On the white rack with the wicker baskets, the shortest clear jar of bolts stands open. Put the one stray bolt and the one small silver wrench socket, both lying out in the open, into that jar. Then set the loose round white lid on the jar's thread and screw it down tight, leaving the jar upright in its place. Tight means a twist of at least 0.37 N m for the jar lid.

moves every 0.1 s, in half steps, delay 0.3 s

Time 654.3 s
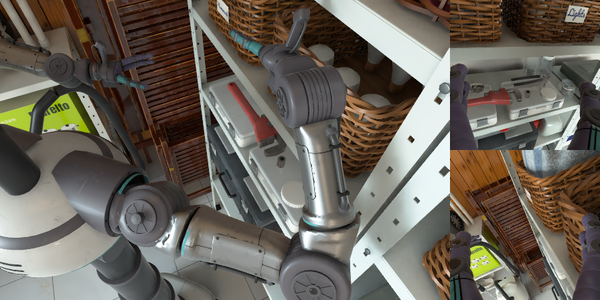C552 R509569353480517596596525516083t500450596i508549597m492549597e522605277 L450606382600507504504496400083t500550596i508451597m492451597e352592384

hold
R486514502497494496500t500504500i500496500m500496500
R467538508491486494500t500507500i500493500m500493500
R451558511486478490500t500510500i500490500m500490500
R443570512484474489500t500511500i500490500m500490500
R440574515484472489500t500509500i500489500m500489500
R440574515482472489500t500507500i500489500m500489500
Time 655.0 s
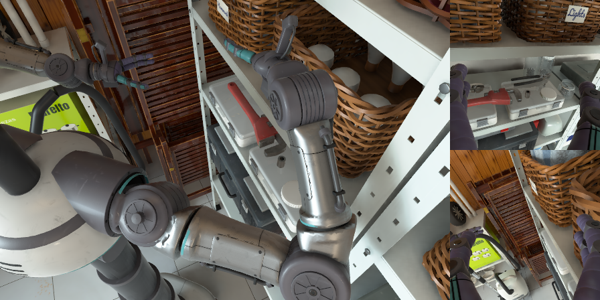C552 R504574354474522594595522521077t500455596i508544597m492544597e522605277 L450606382600507504504496400083t500550596i508451597m492451597e352592384

R440570515484474489500t500505500i500489500m500489500
R442568515484474489500t500505500i500489500m500489500
R447562512486476488500t500506500i500489500m500489500
R453556510486478490500t500507500i500495500m500495500
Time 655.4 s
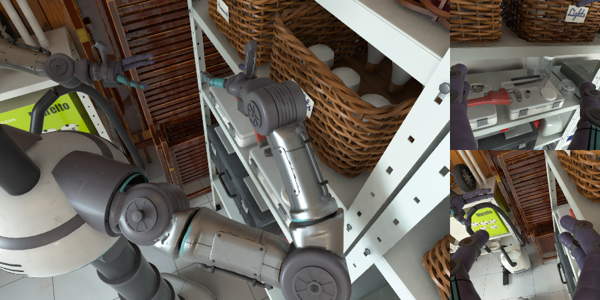C552 R491590357458536584591518538054t500466597i508531597m492531597e522606277 L450606382600507504505496400083t500550596i508451597m492451597e352592384

R467540508491486494500t500508500i500495500m500495500
R484518503t500508499
R498504498498498500500t500505499
Rt500505500
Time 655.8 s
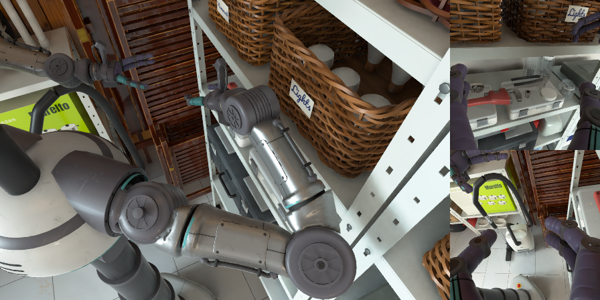C552 R480603359449548571585515551037t500473597i508521597m492521597e523604281 L450606382600507504505496400083t500550596i508451597m492451597e352592384

R500498500500500500500t500506499i500494499m500494499
Rt500501500i500499499m500499499
Rt500501500
R500494500i500502500m500502500 L500494498
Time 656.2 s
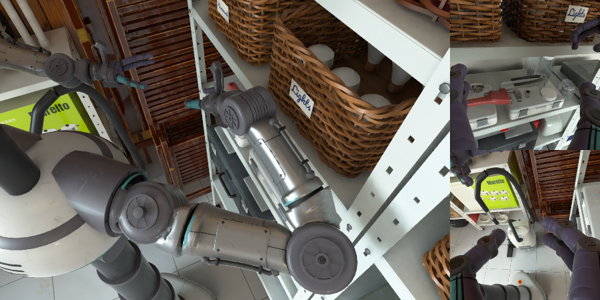C552 R479604359448548570584516552028t500480596i508518597m492518597e523604282 L450606382600507504504496400083t500550596i508451597m492451597e352592384

R500480500e500482500 L500480498e500480500
R500464500e500464500 L500464500e500464500
R500452500e500454500 L500452500e500454500
R500448498e500454502 L500448500e500452498
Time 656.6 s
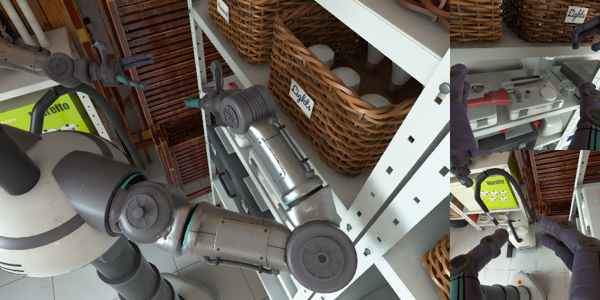C552 R479603359448548570584515552025t500481596i508517596m492517596e524604282 L450605382600507504505496400083t500550596i508451597m492451597e352591384

R500450500e500456502 L500450500e500454498
R500456500e500458500 L500456500e500458500
R500464500e500460498 L500464500e500462502
R500478500e499468494 L498478500e501474504
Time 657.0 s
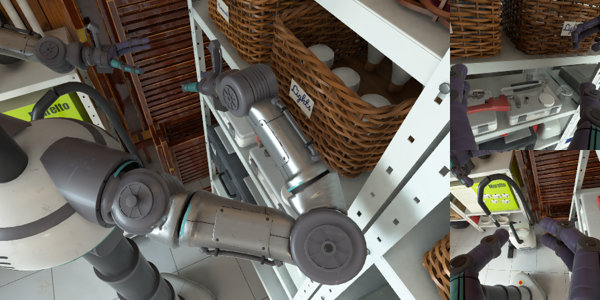C552 R479593359448548570584515552025t500482596i508517597m492517597e524595283 L450595382600507504505496400083t500550596i508451597m492451597e352582383

hold
hold
hold
hold
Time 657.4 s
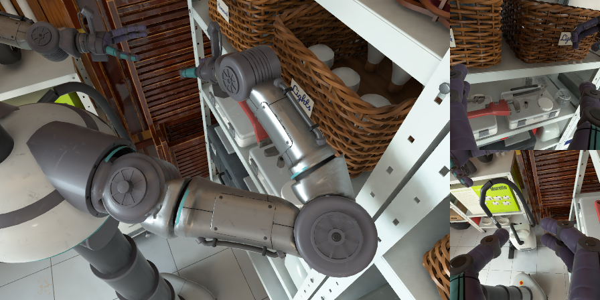C552 R479587359448548570584516552025t500482596i508517597m492517597e524587282 L449589382600507504504496400083t500550596i508451597m492451597e352575384

hold
L500498498
R498502500500500502500
R497506505501498504500
R496510509501498508500
R494514511502498512500
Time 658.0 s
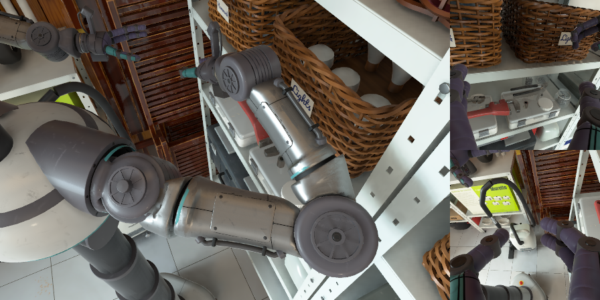C552 R479587359448548570584516552025t500482596i508517597m492517597e523587282 L449589382600507504504496400083t500550596i508451597m492451597e352574384

R494518513503498516500
R495522517505500517500 L500500500
R497528519506502519500
R500534520504504522500
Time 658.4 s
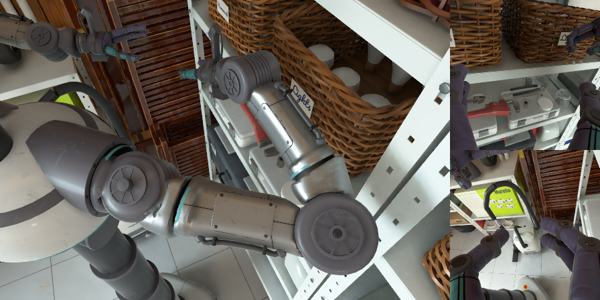C552 R478589361445545570583520553025t500482596i508517597m492517597e524587283 L449589382600507504504496400083t500550596i508451597m492451597e352574384

R504538522504508524500
R508544521504514524500
R513552518504520524500
R519562513504524522500
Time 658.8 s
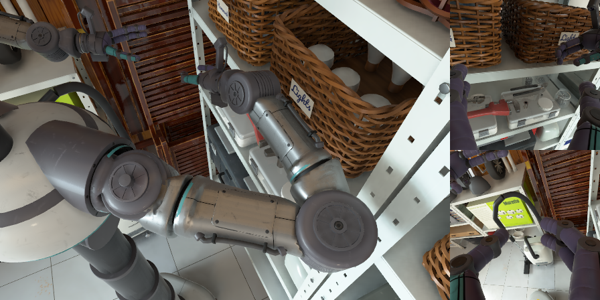C552 R478595365440534572580530553025t500482596i508518597m492518597e524588283 L450589382600507504505496400083t500550596i508451597m492451597e352574384

R524568508501528518500
R529576503496534513500
R533584494494536509500
R535590481491540504500
